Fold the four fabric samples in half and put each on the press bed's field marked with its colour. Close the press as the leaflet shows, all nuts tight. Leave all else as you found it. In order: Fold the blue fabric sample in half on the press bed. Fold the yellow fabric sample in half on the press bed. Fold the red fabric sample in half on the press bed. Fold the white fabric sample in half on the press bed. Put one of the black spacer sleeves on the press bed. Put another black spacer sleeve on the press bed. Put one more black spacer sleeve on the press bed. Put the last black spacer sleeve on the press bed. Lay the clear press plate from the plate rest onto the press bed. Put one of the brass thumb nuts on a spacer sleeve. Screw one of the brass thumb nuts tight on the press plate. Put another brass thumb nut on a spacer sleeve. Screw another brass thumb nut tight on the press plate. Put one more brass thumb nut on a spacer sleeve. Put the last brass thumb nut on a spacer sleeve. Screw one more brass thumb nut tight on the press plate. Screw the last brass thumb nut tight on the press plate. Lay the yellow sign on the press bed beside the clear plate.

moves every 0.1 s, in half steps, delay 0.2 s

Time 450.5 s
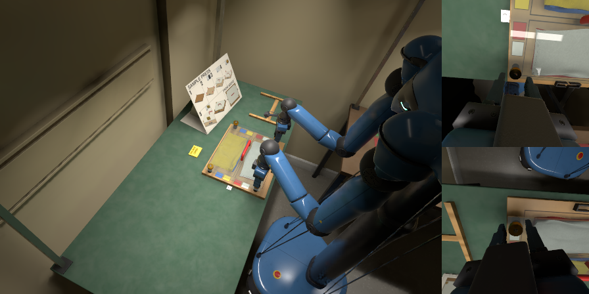C549 R595760496500600501484501401042e654711443 L560751417501600499549500587043e601711352

R500498500500486500500
R500500500500446500500
R500500500500410500500
R500500500500396500500
R500498500500394500500
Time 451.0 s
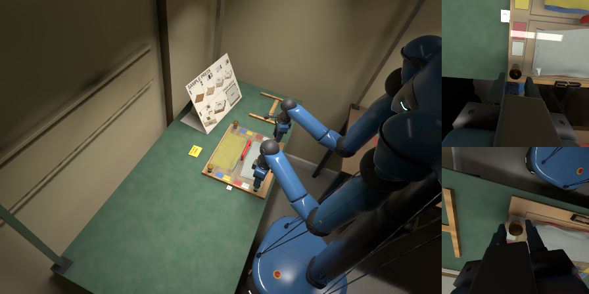C549 R595760496500600501522501402042e654711443 L560751417501600499549500587043e601711352

R502500499500394500500
R502500499502394499500
R500500500502394499500
R499500498499394498500
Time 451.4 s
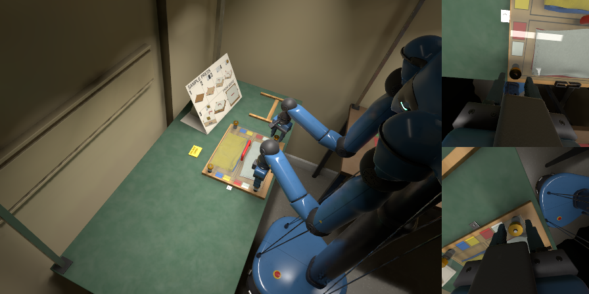C549 R595760496499600501591501458042e655711443 L561751417501600499549500587043e601711352

R499498498499394498500
R500498500500394500500
R500500500500394500500
R500500500500394500500
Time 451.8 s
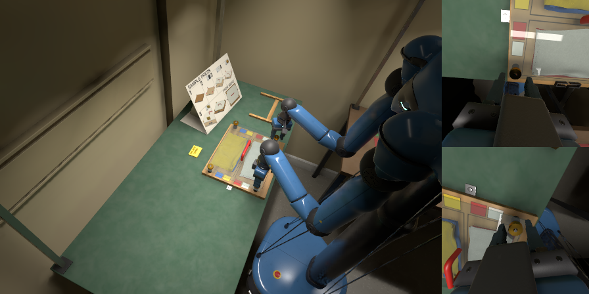C549 R595759496499600500593500538042e654711443 L560751417501600499549500587043e601711352

R500500500500394500500
R500500500502394499500
R500500500502398499500
R500498500500432500500
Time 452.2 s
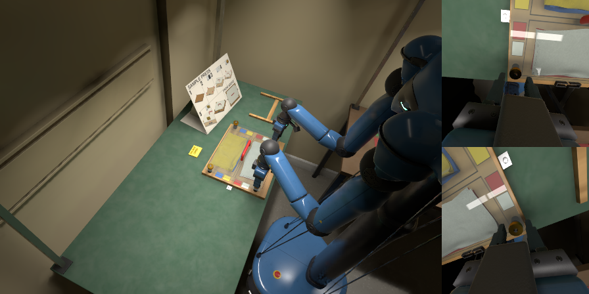C549 R595760496499600500545500589042e654711443 L561751417501600499549500587043e601711352

R500498500500474500500
hold
R500500500
hold
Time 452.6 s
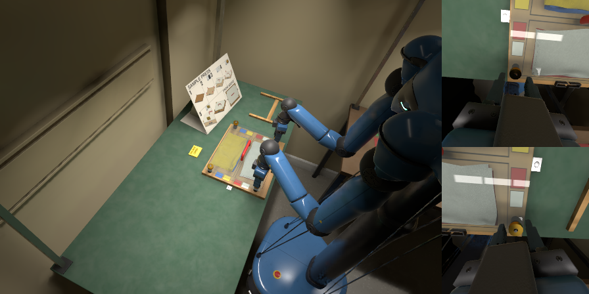C549 R595759496499600500516500599042e654711443 L561751417501600499549500587043e601711352

hold
R500500500500500500493
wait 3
R500500500500500500493
hold
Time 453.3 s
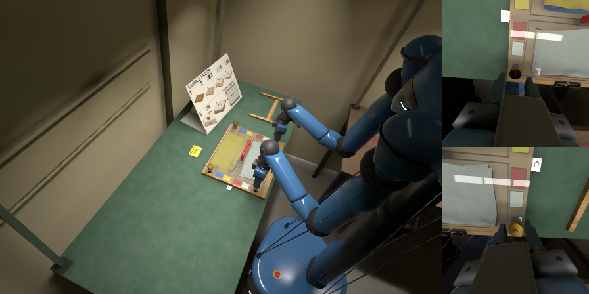C549 R595760496499600500516500599035e654711443 L561751417501600499549500587043e601711352

R500498500500500500493
hold
R500498500500500500493
hold
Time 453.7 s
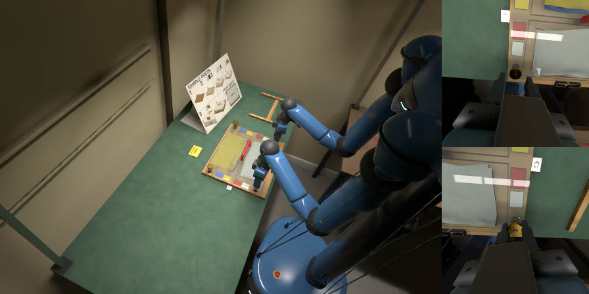C549 R595760496499600500516500599027e654711443 L560751417501600499549500587043e601711352

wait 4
R500498500500512500500
R500498500500542500500
R500498500500568500500
R500498500500578500500
R500498500500578500500
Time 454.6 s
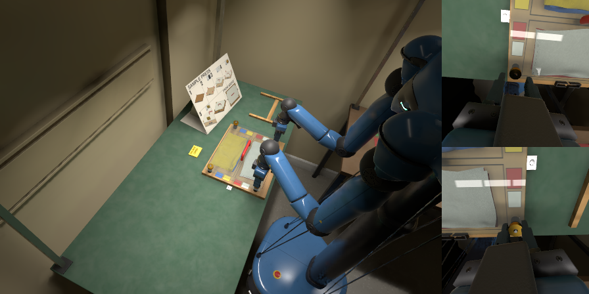C549 R595760496500600500537500593027e654711443 L560751417501600499549500587043e601711352

R500498500500576500500
R500498500498578501500
R502498499498578501500
R502498499500576500500
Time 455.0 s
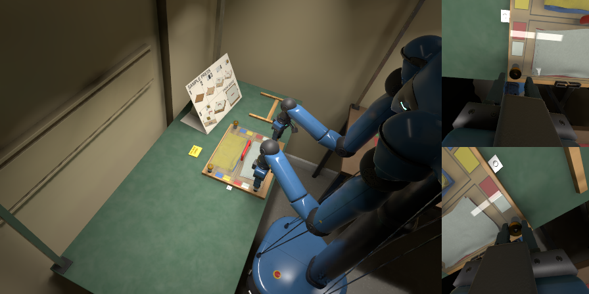C549 R595760496500600501583500556027e654711443 L561751417501600499549500587043e601711352

R500498500501578502500
R500498500501578502500
R500498500500578500500
R500498500500578500500
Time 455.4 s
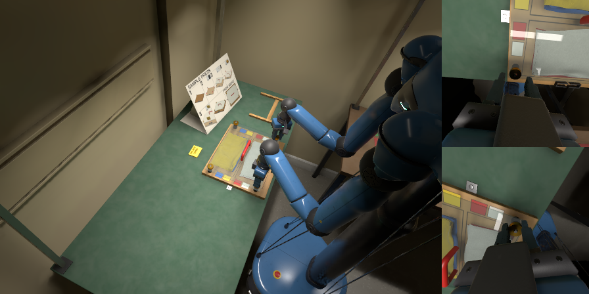C549 R595760496500600501600500492027e654711443 L560751417501600499549500587043e601711352

R502498499501576502500
R502498499501578502500
R502498499500578500500
R500498500500578500500
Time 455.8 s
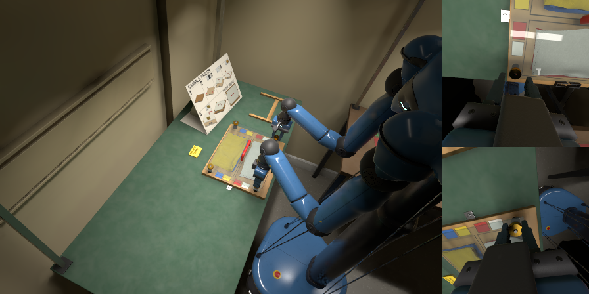C549 R595760496500600501582501443027e655711443 L560751417501600499549500587043e601711352

R500498500500578500500
R500498500501578502500
R500498500501576502500
R500498500500576500500
